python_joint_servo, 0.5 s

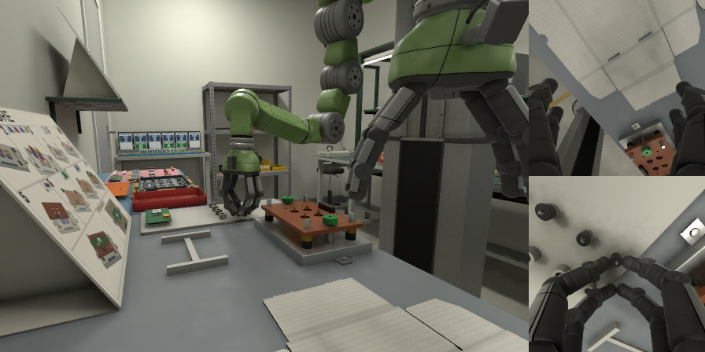R joints -15 -8 22 91 137 127 21, 444 -89 31, 6 5 -100, -63 77 0, 11, tips 18 -14 147, 18 14 147, -18 6 146, -18 -8 146. L joints 32 -24 78 62 114 155 -132, 404 398 174, 0 0 -100, 83 -56 0, 126, tips 18 74 147, 18 -74 147, -18 -74 147, -18 74 147. Torso joints 765. Base. Camera 661 585 228, -38 -91 -16, -92 39 -1
right.servo_j([-0.266, -0.131, 0.390, 1.595, 2.385, 2.223, 0.367])
right.gripper.move(0.011)
right.move_thumb(0.018, -0.014, 0.147)
right.move_index(0.018, 0.014, 0.147)
right.move_middle(-0.018, 0.006, 0.146)
right.move_ring(-0.018, -0.008, 0.146)
left.servo_j([0.556, -0.422, 1.356, 1.084, 1.992, 2.704, -2.299])
left.gripper.move(0.126)
left.move_thumb(0.018, 0.074, 0.147)
left.move_index(0.018, -0.074, 0.147)
left.move_middle(-0.018, -0.074, 0.147)
left.move_ring(-0.018, 0.074, 0.147)
torso.move(0.765)
base.move(0.000, 0.000, 0.000)

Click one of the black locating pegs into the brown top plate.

right.servo_j([-0.218, -0.167, 0.471, 1.630, 2.293, 2.363, 0.288])
right.gripper.move(0.024)
right.move_thumb(0.018, -0.020, 0.147)
right.move_index(0.018, 0.020, 0.147)
right.move_middle(-0.018, 0.018, 0.146)
right.move_ring(-0.018, -0.019, 0.146)
left.servo_j([0.556, -0.423, 1.357, 1.084, 1.992, 2.704, -2.299])
